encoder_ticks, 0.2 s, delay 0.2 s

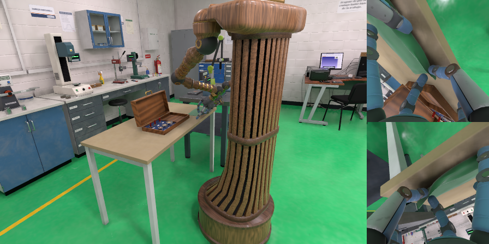R joints 81 67 -125 106 34 -31 19, 646 -356 34, 57 24 -79, 63 49 60, 6, tips 0 -13 179, 134 0 167, 0 13 177, -134 0 167. L joints -4 60 -112 91 29 -97 144, 547 -139 35, 57 24 -79, -63 -49 -60, 9, tips 0 16 179, 135 0 166, 0 -13 177, -134 0 167. Torso joints 466. Base. Camera -814 1125 641, 74 -57 -35, -62 -78 -4
2968,2809,626,3254,2439,1690,2269,6,0,-13,179,134,0,167,0,13,177,-134,0,167,2003,2732,778,3086,2376,942,3687,9,0,16,179,135,0,166,0,-13,177,-134,0,167,466,0,0,2048

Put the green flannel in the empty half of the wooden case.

2968,2809,626,3255,2440,1689,2269,23,0,-21,179,146,0,157,0,21,179,-146,0,157,2003,2733,779,3086,2377,942,3687,22,0,21,179,146,0,157,0,-22,179,-146,0,157,466,0,0,2048
